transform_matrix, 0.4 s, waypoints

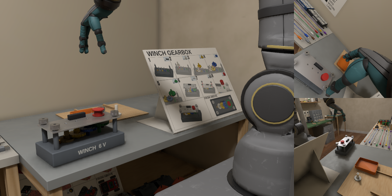R 475 123 273, 0 0 -100, 100 3 0, 81, tips 13 -10 103, 18 89 104, 3 90 105. Base. Camera -140 454 290, 75 -62 -20, -64 -77 -1
matrix: -0.035 0.999 0.000 0.475 0.999 0.035 -0.001 0.123 -0.001 0.000 -1.000 0.273; gripper: 0.081; thumb: 0.013 -0.010 0.103; index: 0.018 0.089 0.104; middle: 0.003 0.090 0.105
base: 0.000 0.000 0.000

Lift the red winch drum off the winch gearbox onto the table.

matrix: -0.035 0.999 -0.002 0.476 0.999 0.035 0.000 0.123 0.000 -0.002 -1.000 0.273
base: 0.039 -0.048 0.038
